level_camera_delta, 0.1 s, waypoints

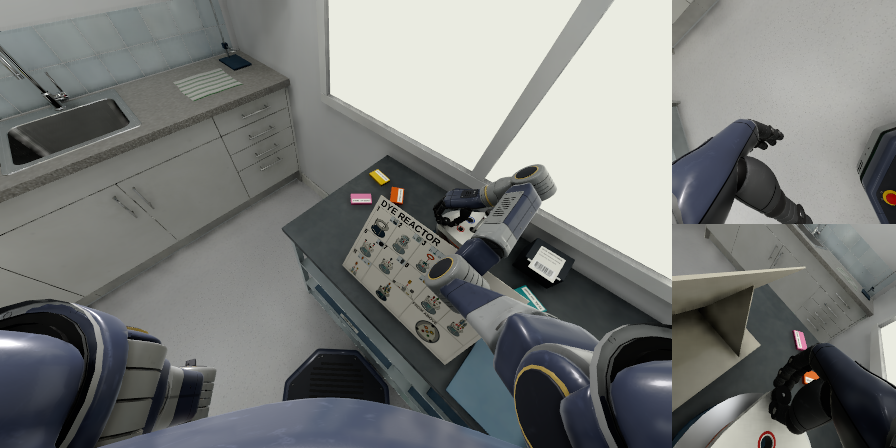R 344 587 417, 0 100 0, -86 0 51, 17, tips 16 30 124, 24 61 125, 7 63 125, -10 43 56, -22 41 51. L -467 975 -58, 43 81 -40, 71 -57 -41, 96, tips 15 12 123, 21 -106 124, 4 -106 125, -13 -107 122, -28 -104 102. Base. Camera 1570, 0 82 57, 100 0 0

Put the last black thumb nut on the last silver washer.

R502499502500551500485t499516495i499497499m499486493r500500500l501499500 L500500500500500500500 B500500499
